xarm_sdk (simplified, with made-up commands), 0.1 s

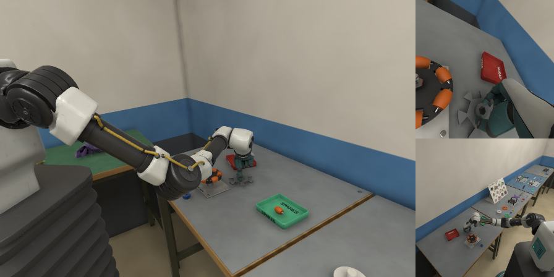R 513 -498 24, 0 0 -100, 100 9 0, 15, tips 15 26 124, 15 66 125, 7 45 63, -10 43 56, -22 41 51. Base. Camera -394 -622 526, 91 25 -34, 23 -97 -9
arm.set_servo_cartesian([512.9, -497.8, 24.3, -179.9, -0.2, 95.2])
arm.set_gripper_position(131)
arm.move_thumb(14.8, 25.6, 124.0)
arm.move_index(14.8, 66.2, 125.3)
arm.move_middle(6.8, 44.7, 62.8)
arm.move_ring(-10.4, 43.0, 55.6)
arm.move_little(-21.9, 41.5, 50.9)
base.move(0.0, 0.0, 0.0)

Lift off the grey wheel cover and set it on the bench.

arm.set_servo_cartesian([513.1, -498.3, 21.0, -180.0, -0.1, 95.1])
arm.set_gripper_position(3)
arm.move_thumb(15.3, 33.6, 122.0)
arm.move_index(15.8, 58.2, 123.3)
arm.move_middle(6.8, 44.9, 63.4)
arm.move_ring(-10.6, 43.3, 55.4)
arm.move_little(-21.5, 41.4, 50.9)
base.move(0.0, 0.3, 0.0)
